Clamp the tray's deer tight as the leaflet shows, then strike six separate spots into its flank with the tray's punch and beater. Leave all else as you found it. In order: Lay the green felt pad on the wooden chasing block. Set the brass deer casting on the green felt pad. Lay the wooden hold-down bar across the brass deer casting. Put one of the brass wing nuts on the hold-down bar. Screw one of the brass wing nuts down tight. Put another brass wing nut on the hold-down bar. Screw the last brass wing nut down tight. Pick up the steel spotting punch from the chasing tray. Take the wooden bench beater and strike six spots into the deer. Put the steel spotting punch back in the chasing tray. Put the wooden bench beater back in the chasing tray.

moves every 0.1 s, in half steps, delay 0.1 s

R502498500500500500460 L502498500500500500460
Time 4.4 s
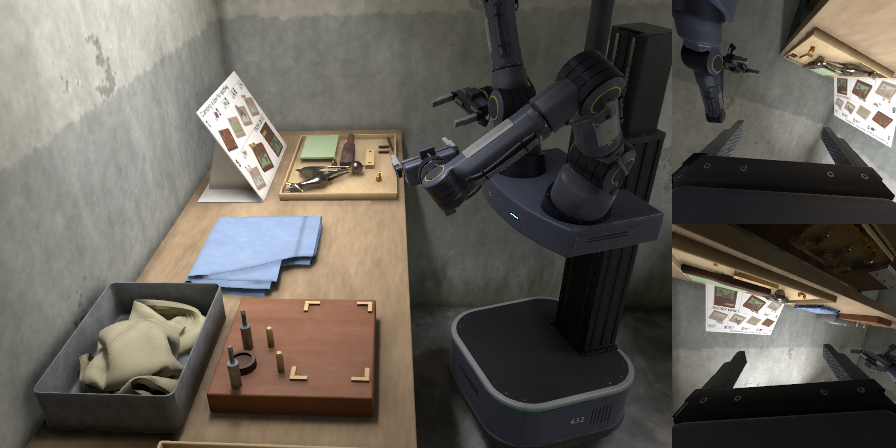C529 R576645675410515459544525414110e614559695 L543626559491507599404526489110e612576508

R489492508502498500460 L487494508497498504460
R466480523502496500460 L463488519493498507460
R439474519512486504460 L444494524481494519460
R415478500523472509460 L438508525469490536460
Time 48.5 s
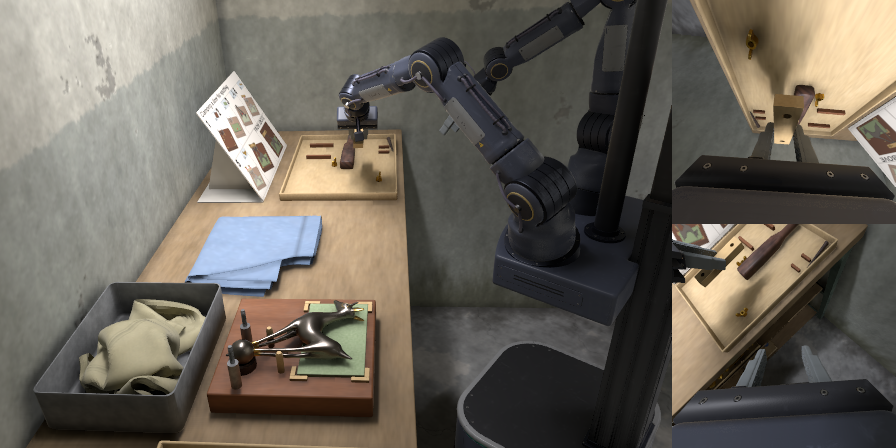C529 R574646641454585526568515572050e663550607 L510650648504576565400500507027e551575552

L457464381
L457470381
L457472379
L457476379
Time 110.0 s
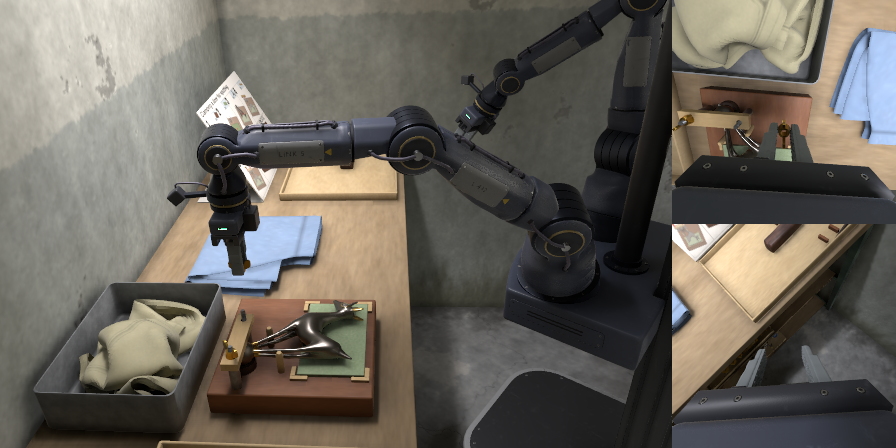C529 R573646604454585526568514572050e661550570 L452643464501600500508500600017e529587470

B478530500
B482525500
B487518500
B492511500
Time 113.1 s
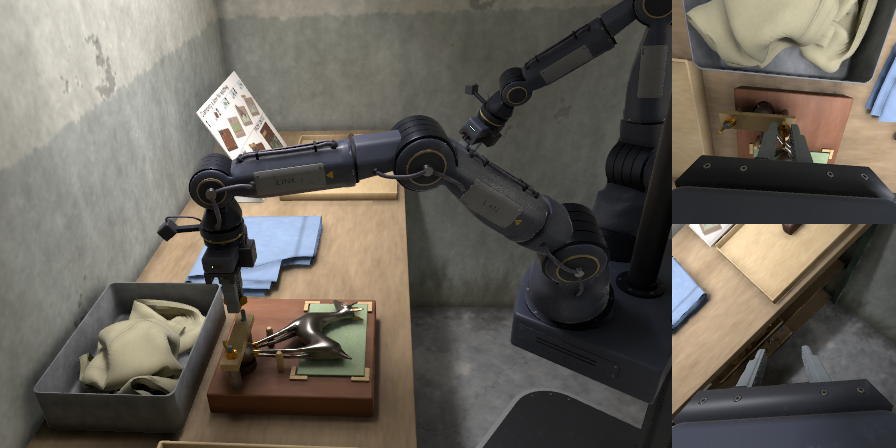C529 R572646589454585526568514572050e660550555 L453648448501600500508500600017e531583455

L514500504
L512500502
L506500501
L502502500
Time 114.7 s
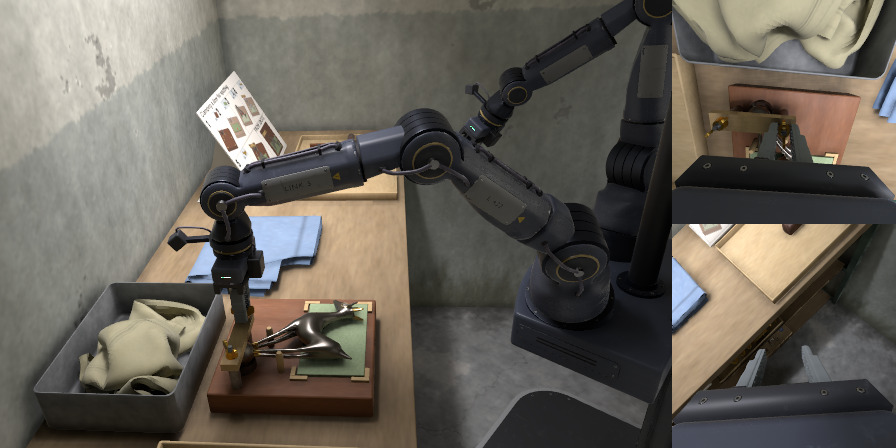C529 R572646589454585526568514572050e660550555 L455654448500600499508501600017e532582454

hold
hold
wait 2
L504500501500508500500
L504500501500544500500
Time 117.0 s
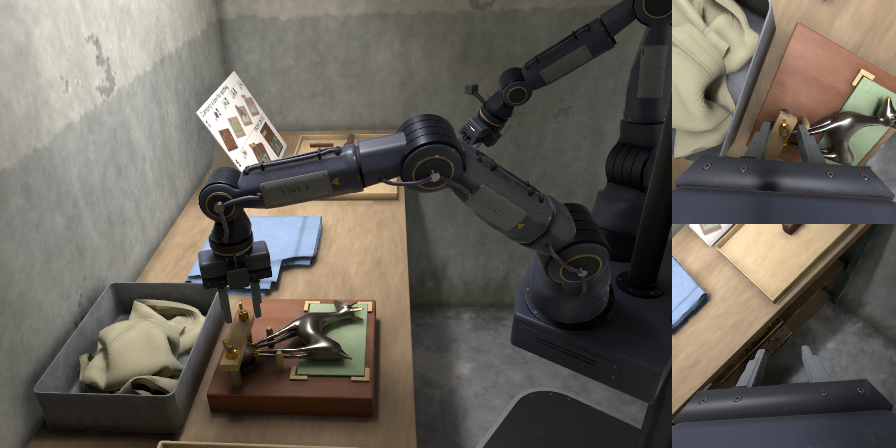C529 R572646589454585526568514572050e660550555 L455653450500600499596500528038e533582450

L519482539500490500500
L528490532500488500500
L532496517500488502500
L533498509500488500500
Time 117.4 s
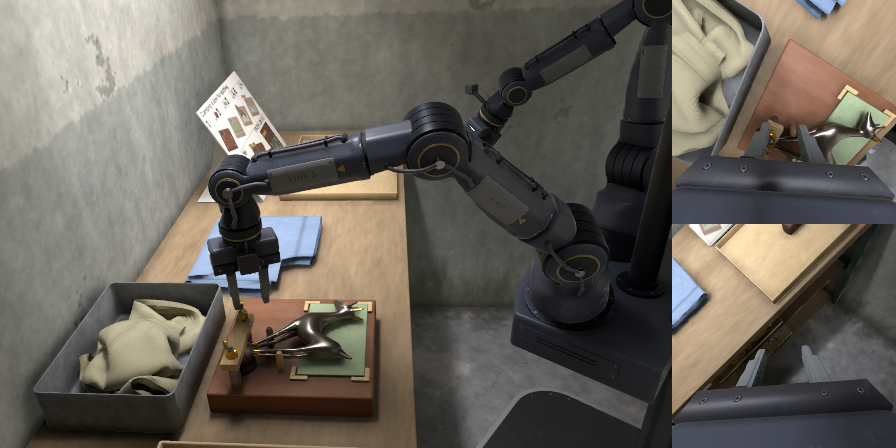C529 R572646589454585526568514572050e660550555 L460652455499600499594501535039e537577452

L534498491500488500500
L531498466500490500500
L521498455500490500500
L509498455500488498500
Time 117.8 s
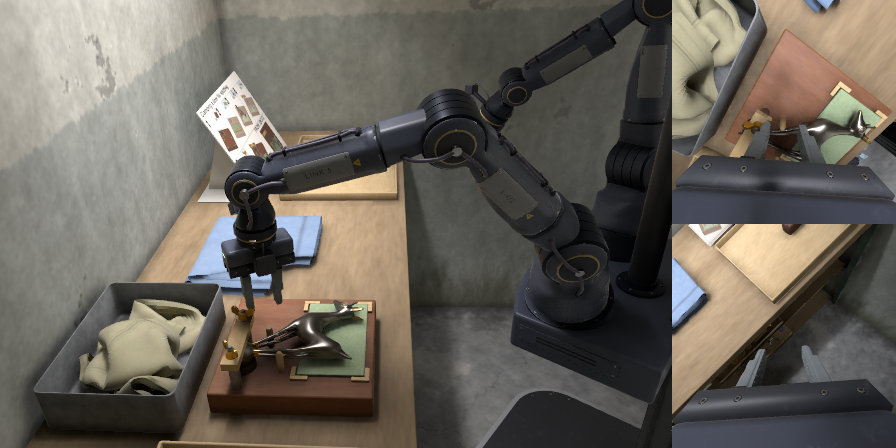C529 R572646589454585526568514572050e660550555 L465652450499600499591501542038e541573449

L490498468500488500500
L475498478498488500500
L467498491498488500500
L466498509500488500500
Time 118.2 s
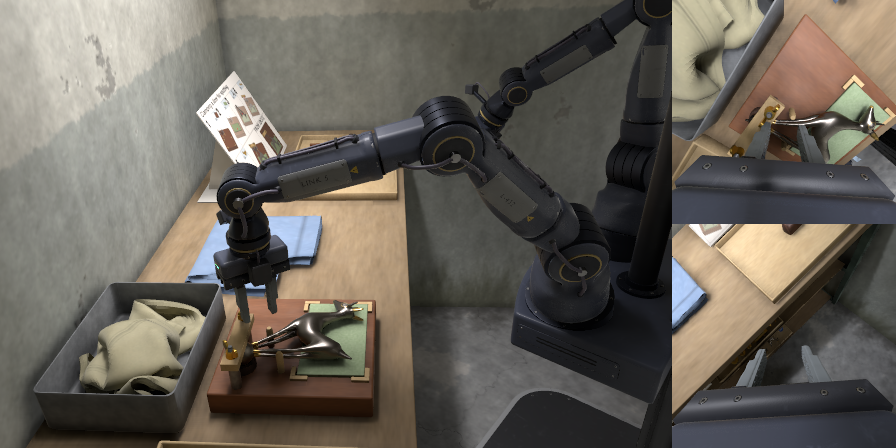C529 R572646589454585526568514572050e660550555 L461652446500600499587500550038e537577449

L469500530500488502500
L473500545500488502500
L487498547500490500500
L506498539500490500500
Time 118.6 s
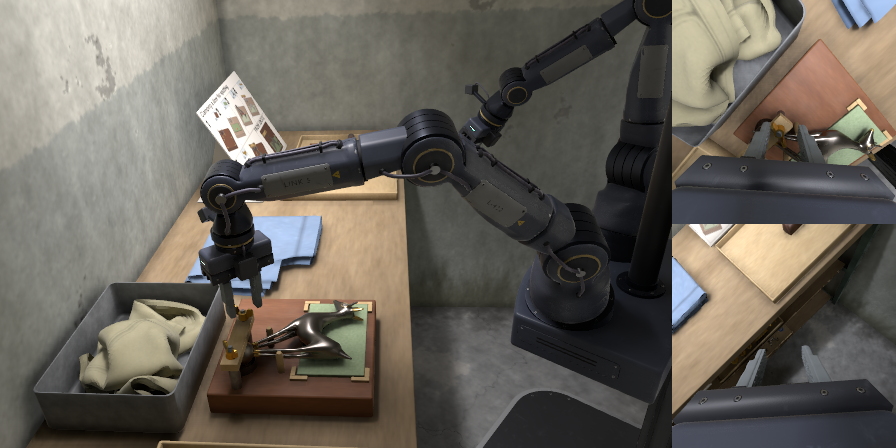C529 R572646589454585526568514572050e660550555 L455652453501600499582500557039e532582453

L522498527500490502500
L530498518502490502500
L536498503502488500500
L541498482500488498500
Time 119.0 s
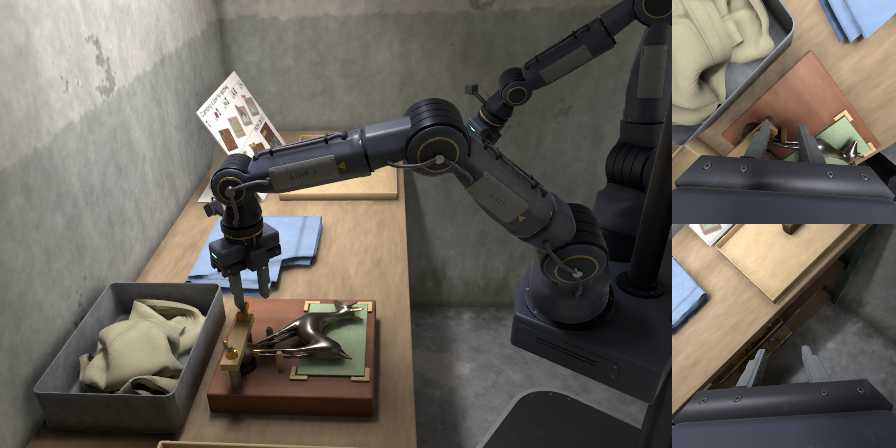C529 R572646589454585526568514572050e660550555 L460652457500600499577501564039e537576454

L537498465500490498500
L526496461500488498500
L505496464500488500500
L485498467498488500500
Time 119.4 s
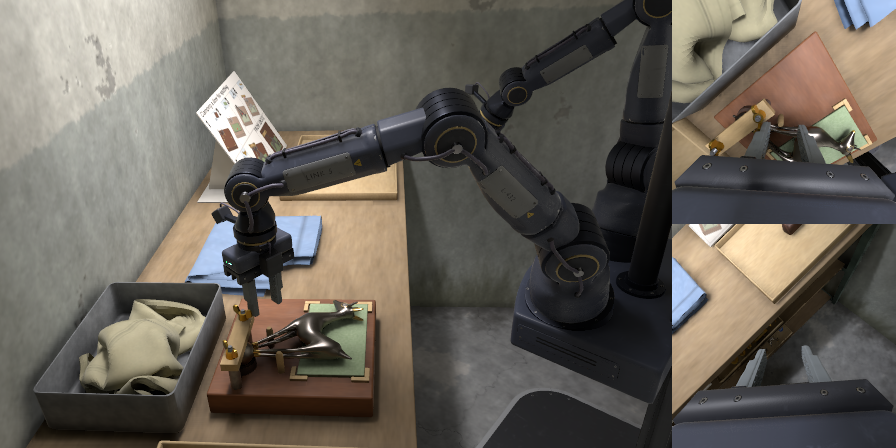C529 R572646589454585526568514572050e660550555 L464652450500600500572500570038e540574451

L473500478498488500500
L467500491498488500500
L464500511500488500500
L461500531500490502500
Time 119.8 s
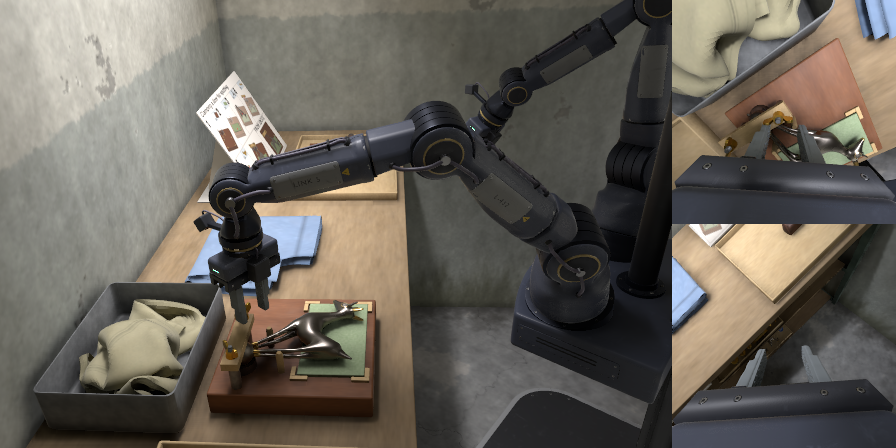C529 R572646589454585526568514572050e660550555 L458652448501600499565500576038e534580452

L468498540500490502500
L488498541500490502500
L509498534500488500500
L522498527500488500500
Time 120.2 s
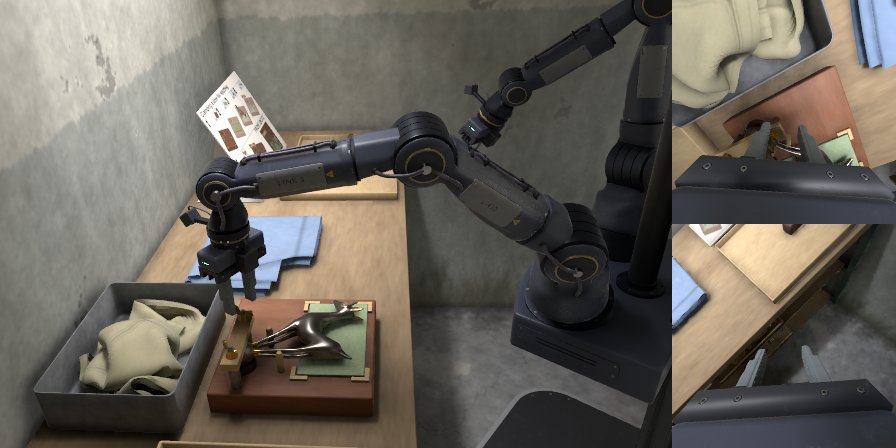C529 R572646589454585526568514572050e660550555 L454653456501600499558501581039e531582456

L534498517500490500500
L545496498502490500500
L543496482502488500500
L536498473500488500500
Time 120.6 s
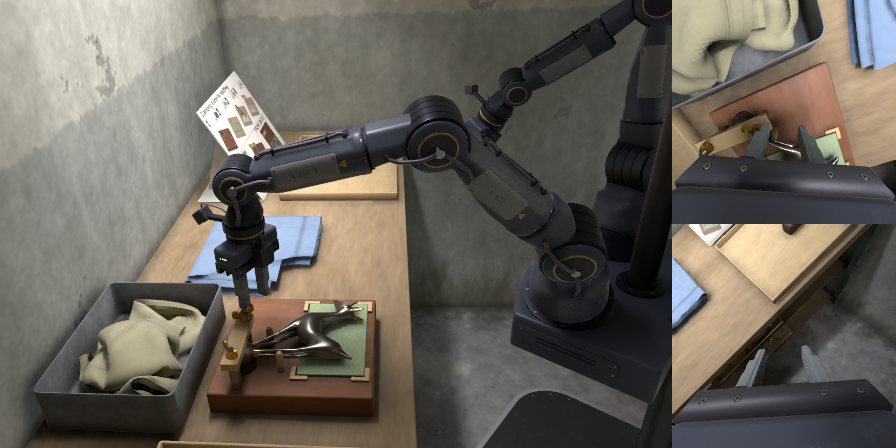C529 R572646589454585526568514572050e660550555 L461652457500600500552500586038e537576455

L521498469498488500500
L499498465500488500500
L483498467500488500500
L475498476498488500500
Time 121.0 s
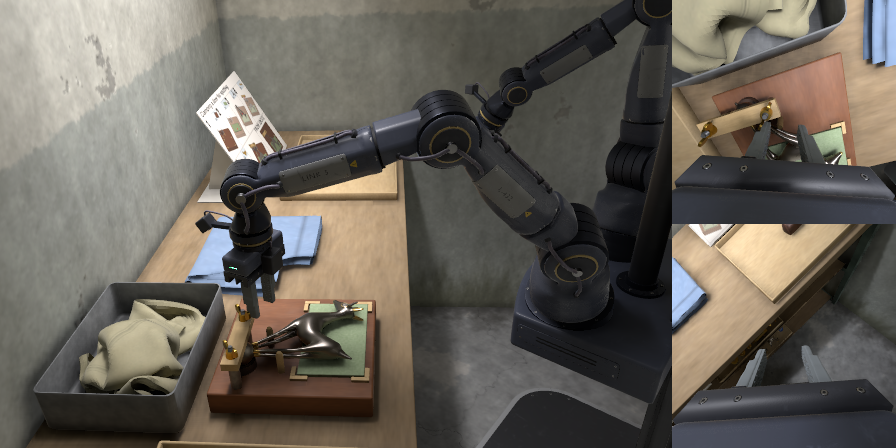C529 R572646589454585526568514572050e660550555 L462652450501600500544500590038e538576453

L464498495498488500500
L452500513500490500500
L456500526500490502500
L473500530500490502500
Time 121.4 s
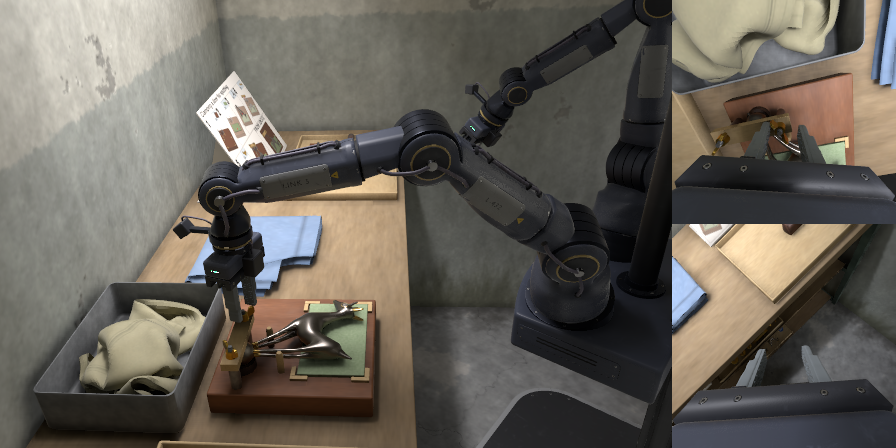C529 R572646589454585526568514572050e660550555 L453653452501600499536500593039e530584456

L497498532500490502500
L511498534500488500500
L524498528500488500500
L538498516502490500500
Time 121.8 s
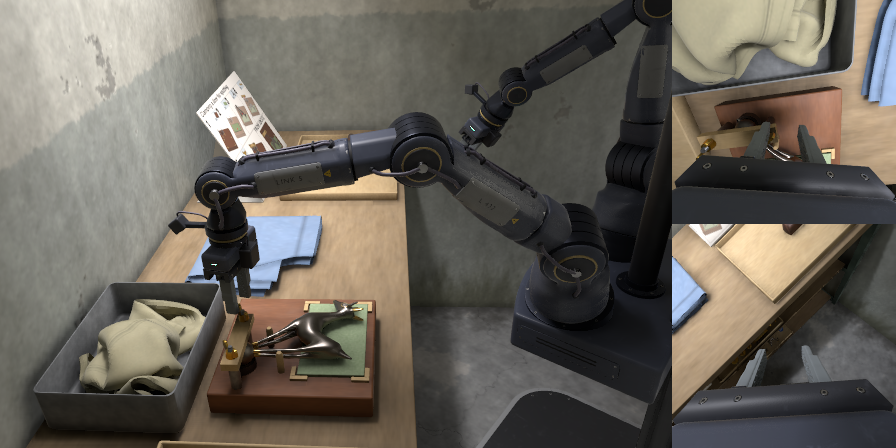C529 R572646589454585526568514572050e660550555 L453653458501600499528501596039e531582458

L545496498502490500500
L544496486500488500500
L534496477498488498500
L515498468500488500500
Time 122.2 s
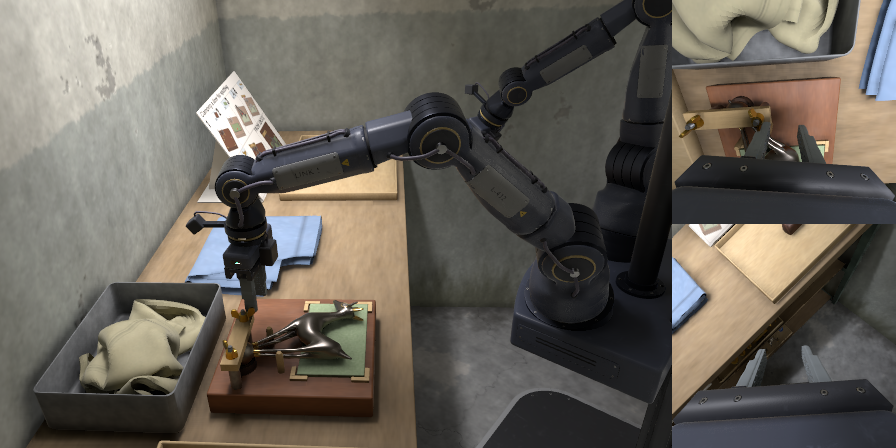C529 R572646589454585526568514572050e660550555 L461653456501600499521501598038e537575456

L497500465500488500500
L488500468500488500500
L473498478498488500500
L452498493498488500500
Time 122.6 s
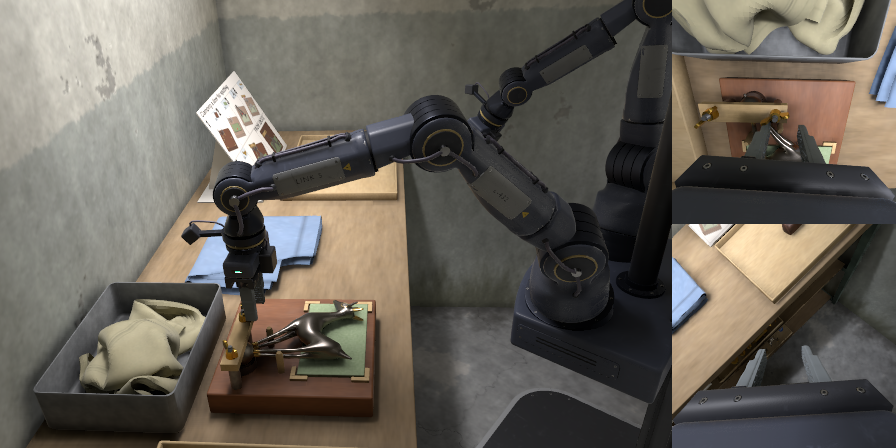C529 R572646589454585526568514572050e660550555 L457653450501600499511501599038e535578455

L453500501500492500500
L473500502
L496498501
hold
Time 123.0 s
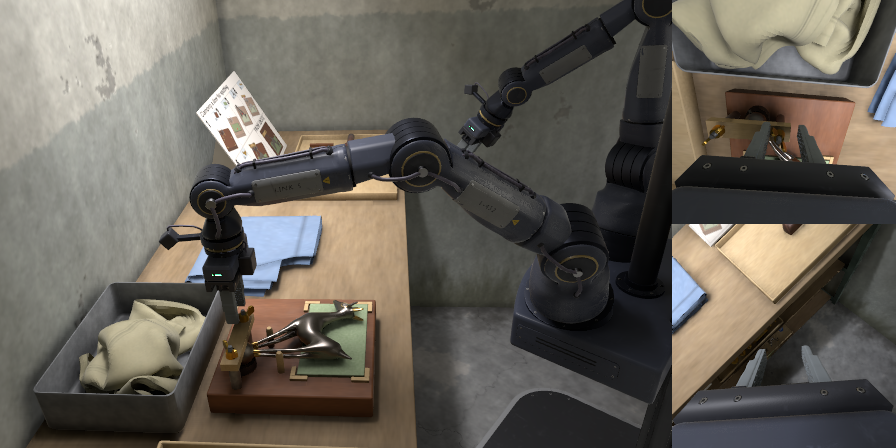C529 R572646589454585526568514572050e660550555 L452653450501600500508500600038e529585456

hold
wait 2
L500498502
hold
hold
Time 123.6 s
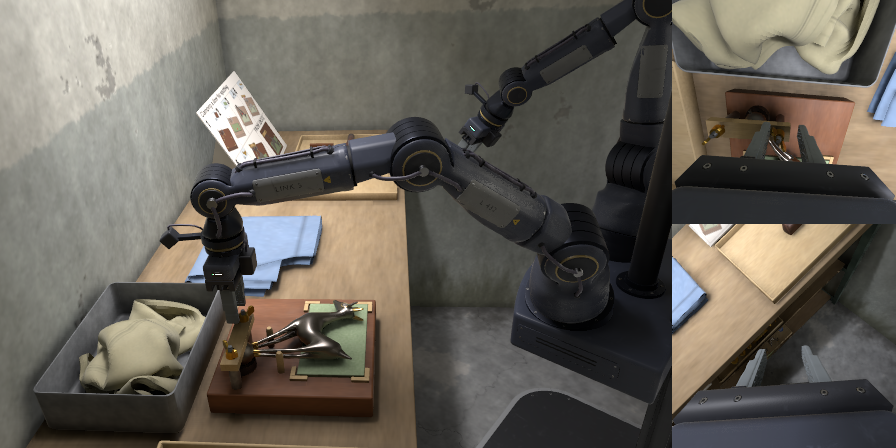C529 R572646589454585526568514572050e660550555 L452653450501600500508500600039e529586456

hold
L517500492
L528504486500500500461
L522502489
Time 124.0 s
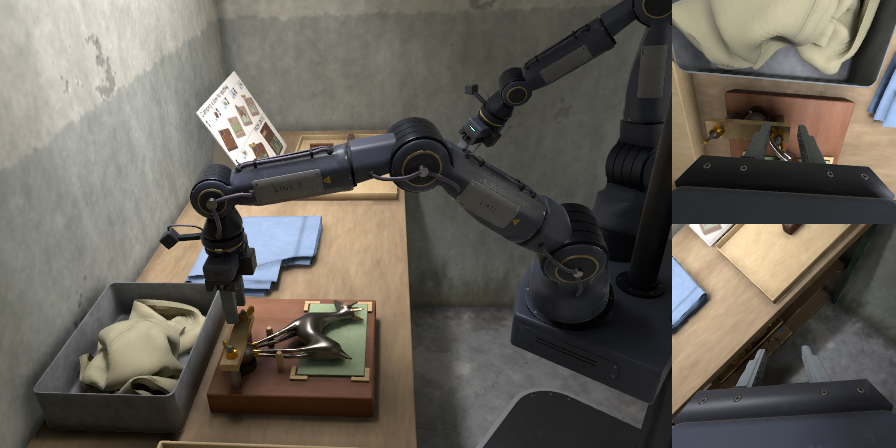C529 R572646589454585526568514572050e660550555 L454654449501600500509500600038e531583455

L509500495
hold
hold
L504496501
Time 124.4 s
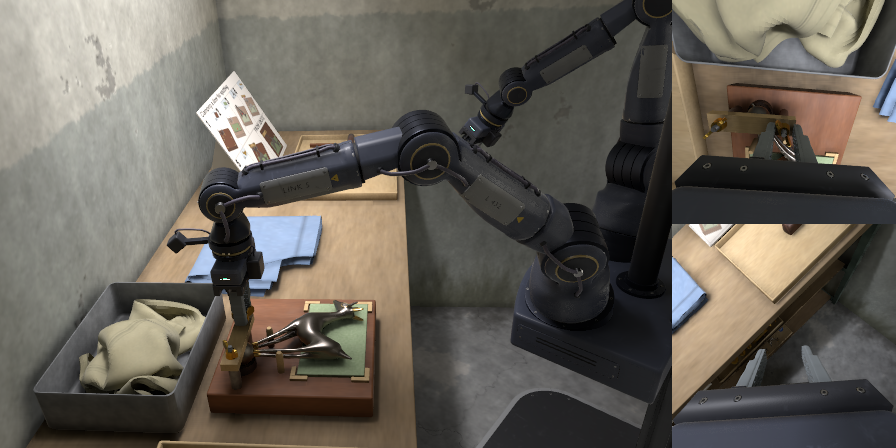C529 R572646589454585526568514572050e660550555 L455654448501600500508500600017e532582455

L504496501500504500500
L504496501500524500500
L504496501500546500500
L504496501500556500500
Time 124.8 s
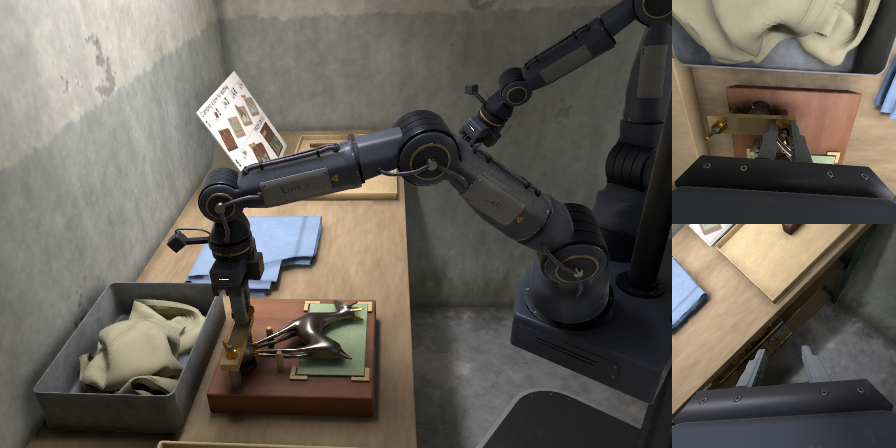C529 R572646589454585526568514572050e660550555 L455654448501600500520500598016e532582454

L504496501500560500500
L504496501500560500500
L504496501500558500500
L504496501500558500500
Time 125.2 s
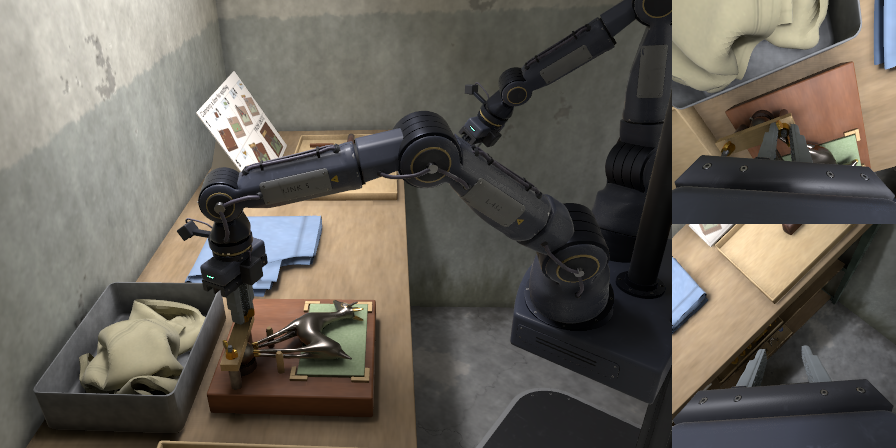C529 R572646589454585526568514572050e660550555 L455654448501600499564500577016e532582453

L504496501500560500500
L504496501500562500500
L504496501500560500500
L504496501500562500500
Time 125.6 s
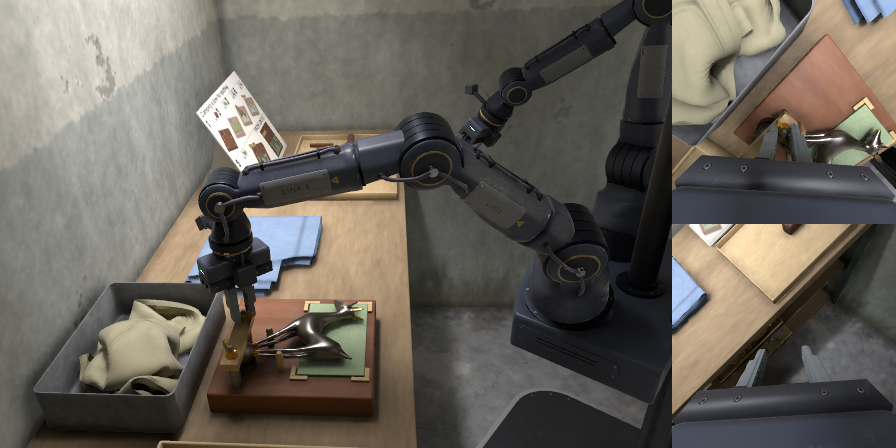C529 R572646589454585526568514572050e660550555 L455654448501600499588500548017e532582451

L502496500500560500500
L502496500500548500500
L504496501500534500500
L504496501500528500500
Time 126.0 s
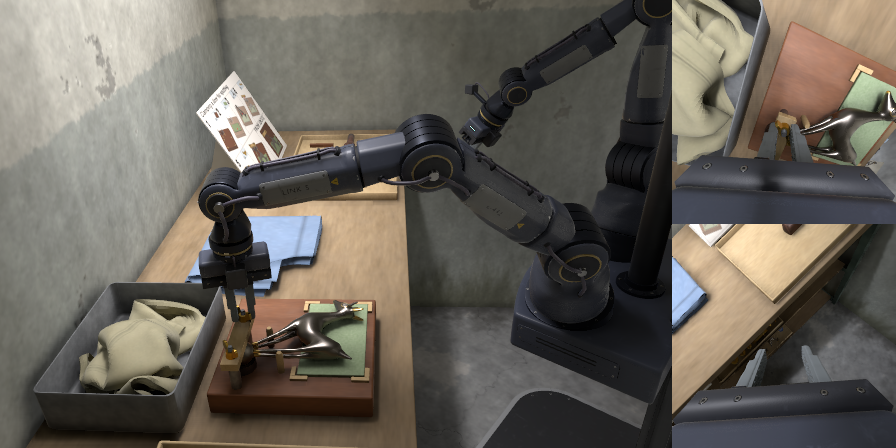C529 R572646589454585526568514572050e660550555 L455654448501600499599500516018e533583450

L504496501500526500500
L504498501500496500500
hold
hold
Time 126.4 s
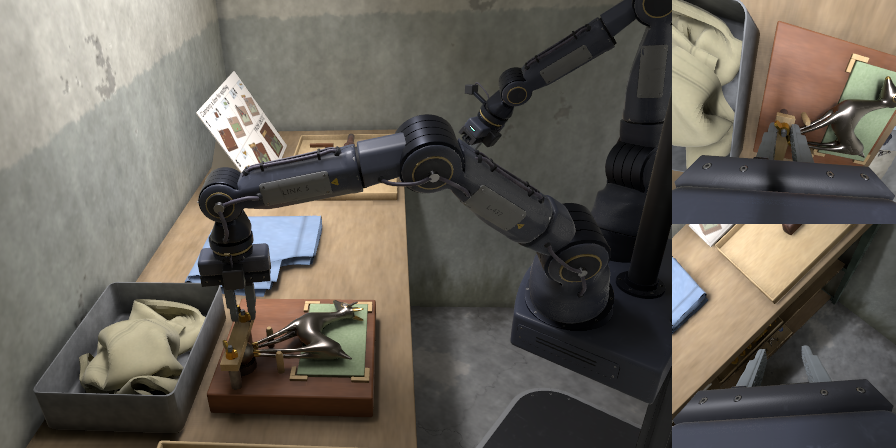C529 R572646589454585526568514572050e660550555 L455654448500600499599500513017e533582450

hold
hold
L504498501500502500523
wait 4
L502496500
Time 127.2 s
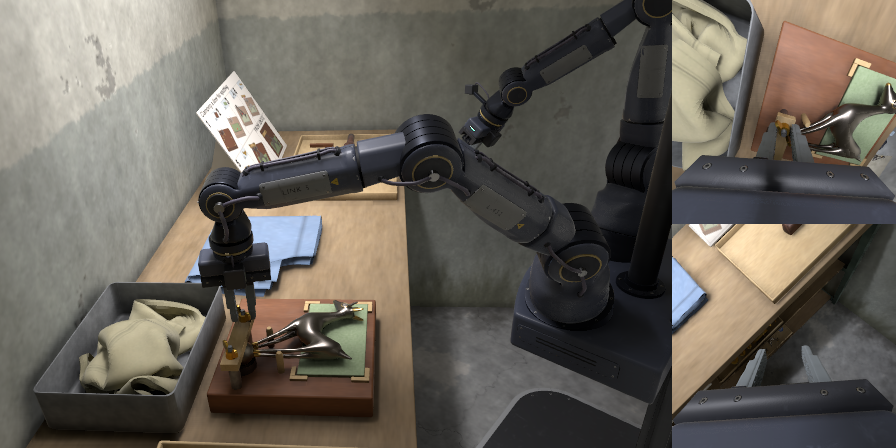C529 R572646589454585526568514572050e660550555 L455654448501600499599499513034e533582450

hold
hold
L502490500
L502464500
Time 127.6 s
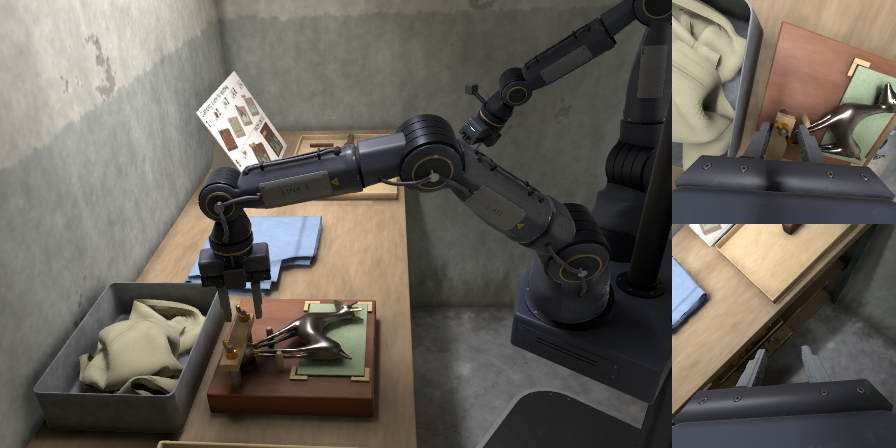C529 R572646589454585526568514572050e660550555 L455654448501600499599499513040e533582450

L507440509
L521440537501494504500
L534456570505486509484
L541470591510470516500
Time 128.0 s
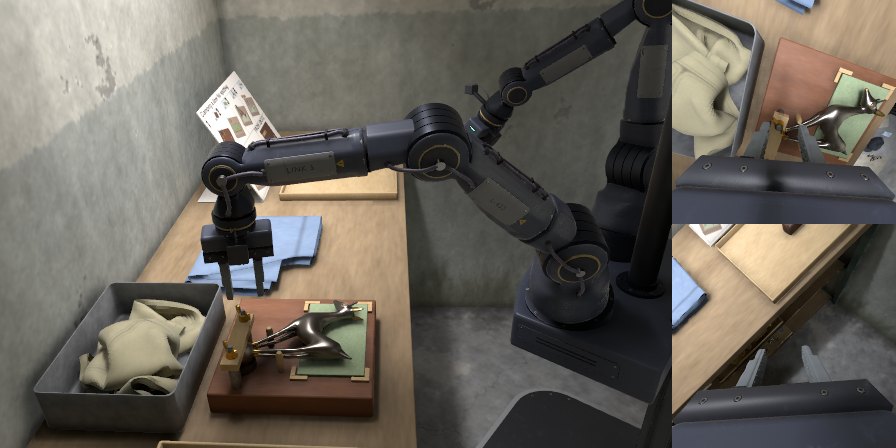C529 R572646589454585526568514572050e660550555 L459643456497600501598502517040e538575452

L542482599515456522500
L539488597521446525500
L535492590527440526500
L534494586529440524500
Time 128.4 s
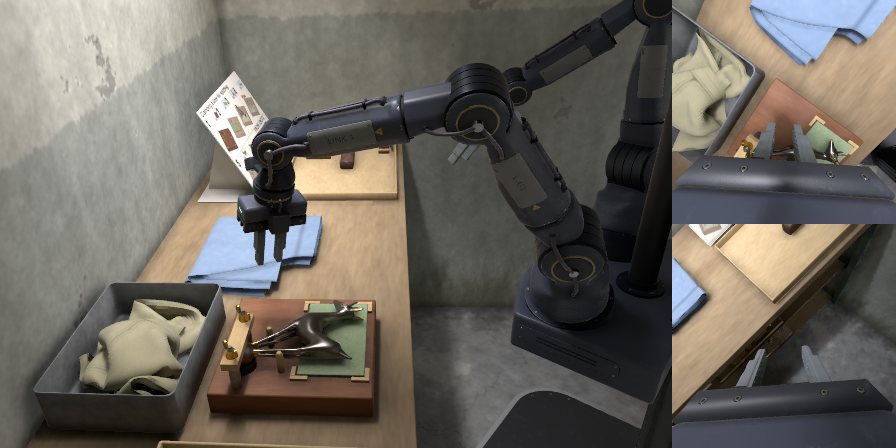C529 R572646589454585526568514572050e660550555 L466640476478597510583514553024e553563453

L536494586531440521500
L536496588534440517500
L536498586537440511500
L538498588539442508500
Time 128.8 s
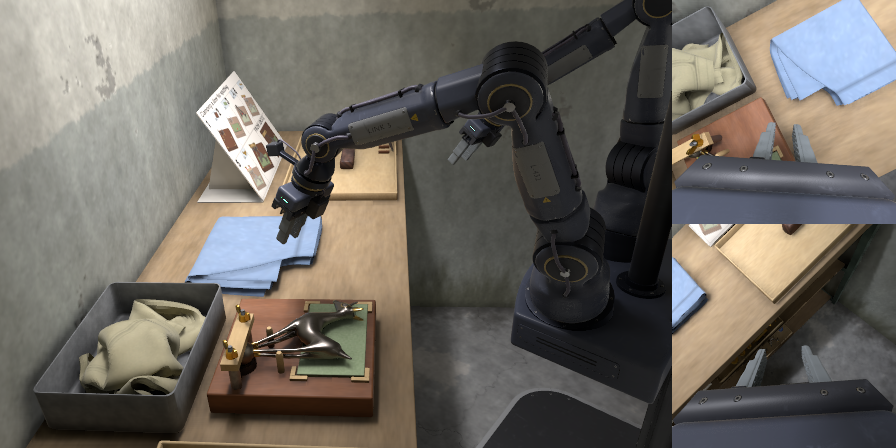C529 R572646589454585526568514572050e660550555 L474640495459589518550505587024e563558453

L539500591538442503500
L543504593539440498500
L545504591539440494500
L545506591536440487500
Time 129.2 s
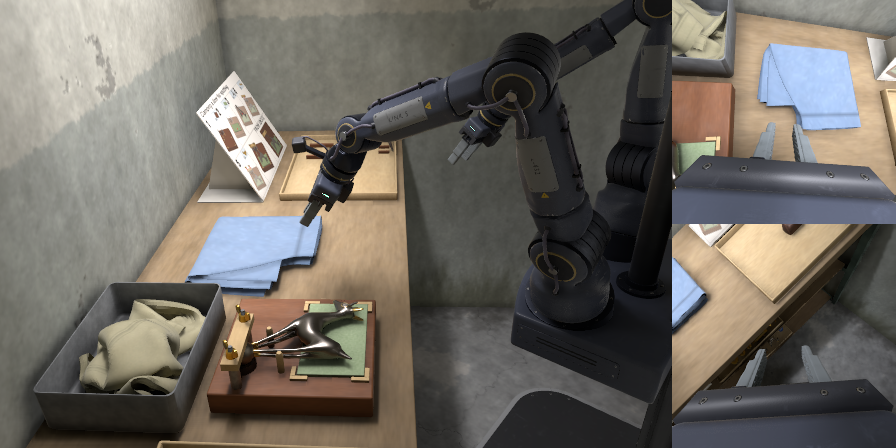C529 R572646589454585526568514572050e660550555 L484641518450583523503475597024e566556457

L545508591535440481500
L546512589532440476500
L548512588528440474500
L547514584522440471500
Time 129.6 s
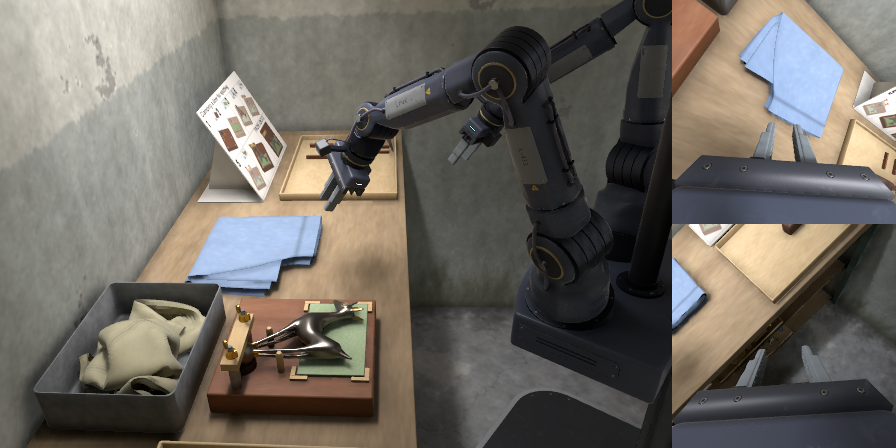C529 R572646589454585526568514572050e660550555 L492644535454587521462460583024e564556470

L547514584519440468500
L548516584515440466500
L549518580513440464500
L546520575507442465500
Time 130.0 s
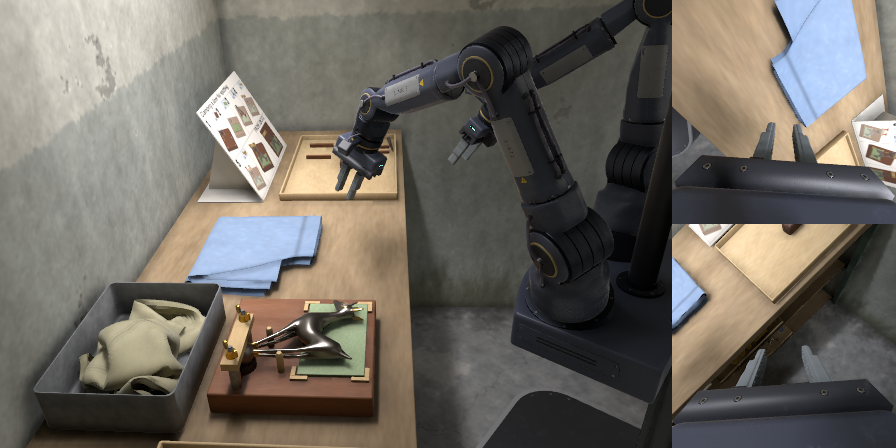C529 R572646589454585526568514572050e660550555 L502647552469594513421467552024e562560487

L547522578503440464500
L549526578497440465500
L549530578495444467500e479558588
L548538584494454473500
